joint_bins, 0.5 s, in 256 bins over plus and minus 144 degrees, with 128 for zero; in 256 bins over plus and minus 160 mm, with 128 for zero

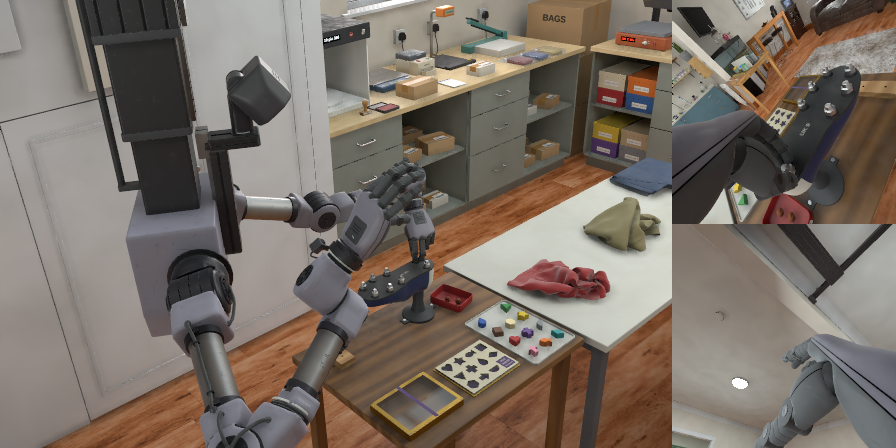R joints 14 71 139 -41 -36 125, 429 -271 720, 91 40 9, 0 -23 97, 96, tips 15 -12 123, 26 105 124, 5 106 125, -16 106 122, -40 102 103. L joints 60 22 38 49 -106 -94, 609 393 191, 0 0 -100, -7 100 0, 14, tips 15 -31 125, 22 -60 125, 5 -59 126, -12 -43 56, -28 -40 50. Torso joints 470. Base. Camera 178 -1334 1232, 10 88 -46, 99 -15 -7

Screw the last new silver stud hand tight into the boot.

128 128 128 128 128 128 255 128 128 128 128 128 128 128 128 128 128 128 128 128 128 128 116 131 149 133 135 153 69 128 134 127 129 123 128 128 122 128 128 130 132 128 129 132 128 128 128 128
